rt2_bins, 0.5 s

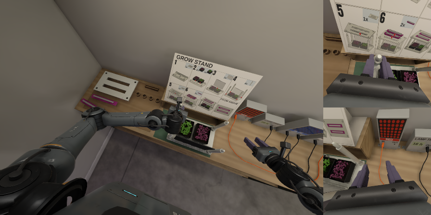R 437 -428 205, 66 24 -71, 34 -94 0, 50. L 480 0 227, 71 -5 -71, -8 -100 0, 21. Base. Head 20 69. Camera 213 19 853, 34 12 -93, 34 -94 0

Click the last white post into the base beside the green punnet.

0 128 128 128 128 128 128 120 128 128 107 128 128 130 254 128 128 128 128 128
